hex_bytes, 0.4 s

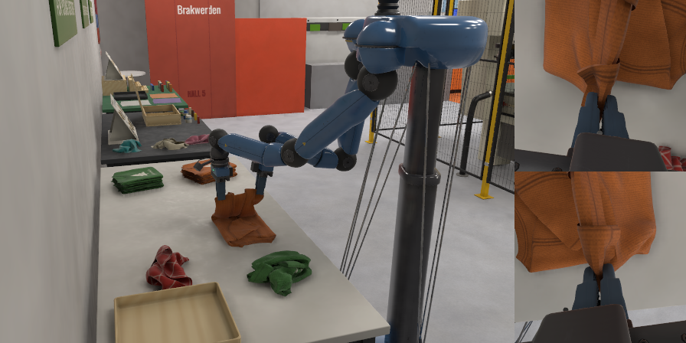R 6 657 1762, -16 99 -6, -33 1 94, 7. L -140 658 1710, 1 100 0, 32 0 -95, 8. Base. Camera 800, 0 31 95, 100 0 0

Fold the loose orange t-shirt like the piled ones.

7FE8F07FD800800800EE68097167F8800800800EDF79C8E97FF
